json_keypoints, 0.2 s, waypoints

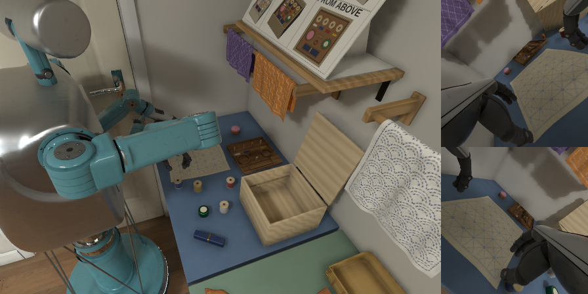R 368 -10 62, 4 -1 -100, 98 -22 4, 38, tips 15 20 125, 21 74 125, 4 73 125. L 421 190 66, 7 -2 -100, -97 23 -8, 69, tips 15 -4 125, 21 -88 125, 4 -90 125. Base. Camera 119 -704 807, 41 63 -67, 85 -53 2
{"right": {"points": [363.7, -8.9, 181.6, 339.8, -3.9, 60.5, 396.8, -16.6, 62.8], "thumb": [15.4, 20.1, 124.5], "index": [20.9, 73.7, 125.1], "middle": [4.3, 73.5, 125.5]}, "left": {"points": [411.7, 192.5, 185.2, 377.4, 200.9, 62.1, 464.0, 180.1, 69.0], "thumb": [15.5, -4.5, 124.5], "index": [20.9, -87.7, 125.4], "middle": [4.3, -89.9, 125.2]}, "base": [0.0, 0.0, 0.000]}

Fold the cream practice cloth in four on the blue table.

{"right": {"points": [364.3, -10.4, 170.2, 339.5, -3.8, 49.4, 396.1, -17.5, 51.1], "thumb": [15.6, 19.6, 124.6], "index": [20.9, 73.1, 125.1], "middle": [4.3, 73.3, 125.5]}, "left": {"points": [413.6, 192.3, 172.5, 381.4, 200.8, 50.5, 459.0, 181.4, 55.0], "thumb": [15.5, -9.6, 124.5], "index": [20.9, -82.7, 125.4], "middle": [4.3, -83.8, 125.2]}, "base": [0.0, -0.1, 0.000]}
